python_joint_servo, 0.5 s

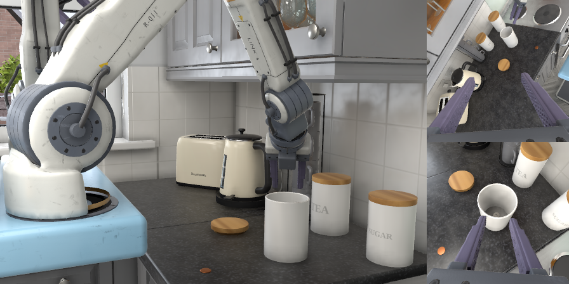R joints -12 32 118 98 29 45, 744 29 1099, 38 56 -73, 83 -55 1, 40. L joints 95 -6 100 42 109 30, 413 397 1433, 66 -33 -68, -71 -57 -41, 80. Torso joints 854. Camera 232 -764 1310, 39 91 -14, 92 -40 1
right.servo_j([-0.204, 0.561, 2.065, 1.702, 0.500, 0.794])
right.gripper.move(0.040)
left.servo_j([1.661, -0.110, 1.752, 0.725, 1.911, 0.531])
left.gripper.move(0.080)
torso.move(0.854)

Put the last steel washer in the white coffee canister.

right.servo_j([-0.144, 0.524, 2.144, 1.717, 0.545, 0.710])
right.gripper.move(0.080)
